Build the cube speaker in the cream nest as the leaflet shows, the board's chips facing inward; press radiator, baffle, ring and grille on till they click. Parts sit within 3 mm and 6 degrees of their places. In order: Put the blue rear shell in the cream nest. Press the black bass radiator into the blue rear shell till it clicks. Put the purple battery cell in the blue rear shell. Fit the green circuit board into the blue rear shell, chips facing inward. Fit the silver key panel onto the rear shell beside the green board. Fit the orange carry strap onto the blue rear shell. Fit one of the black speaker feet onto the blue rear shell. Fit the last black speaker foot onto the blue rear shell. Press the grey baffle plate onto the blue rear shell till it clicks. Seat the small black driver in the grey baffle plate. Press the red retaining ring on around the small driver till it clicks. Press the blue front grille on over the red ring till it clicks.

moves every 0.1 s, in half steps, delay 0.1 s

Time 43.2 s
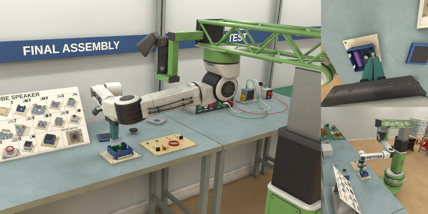C519 R447666622500600499445501583006e471603543

R500502500
hold
hold
hold
R502504500500500502500
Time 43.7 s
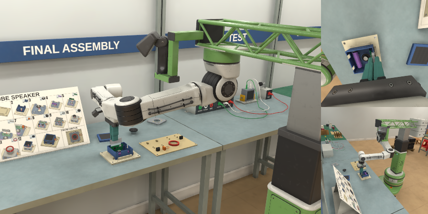C519 R447667622500600499445501583006e471603543

R502512500
R500518500
R500520500
R500520500e502506500
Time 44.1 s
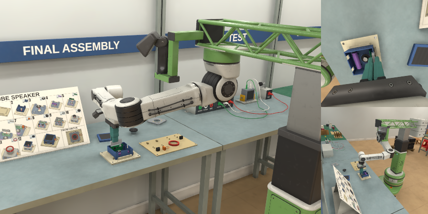C519 R447670622499600500445500583006e472604543

R500520500e501502498
R500514500
hold
hold
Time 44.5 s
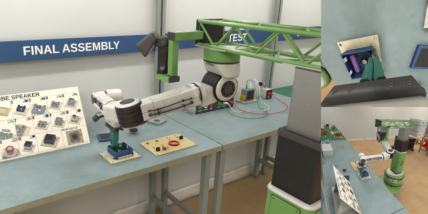C519 R447674622499600500445500583006e472606543

hold
hold
hold
hold
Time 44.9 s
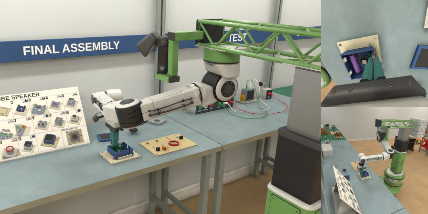C519 R447674622499600500445500583006e472606543

hold
hold
hold
hold
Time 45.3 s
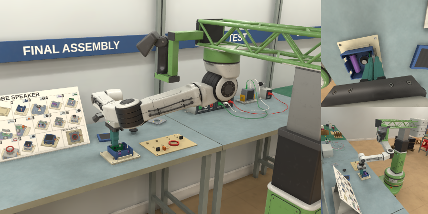C519 R447674622499600500445500583006e472606543

R500500500502500500510
R500500500502500500507
hold
hold
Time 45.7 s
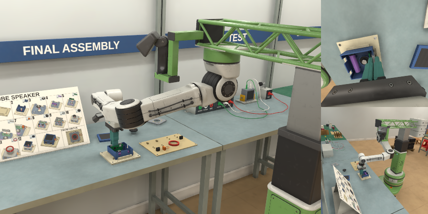C519 R447674622500600500445499583006e472606543

R502492500
R504476501
R515462502500494500500
R536462505500476500500
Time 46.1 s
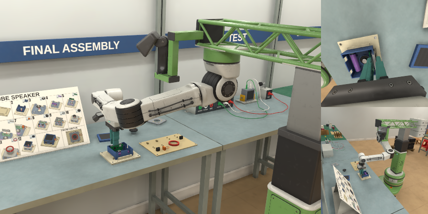C519 R447672622500600500445499583013e472605543

R558472510500458500503
R569486513500446500500
R574498514500440498500e501514506
R574502514500438498500e501516506
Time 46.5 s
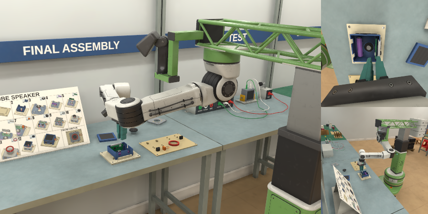C519 R457666623499600500425499566013e472605542

R576502514500440498500
R576502514500440500500
R574504514500438500500
R574504514502438500500
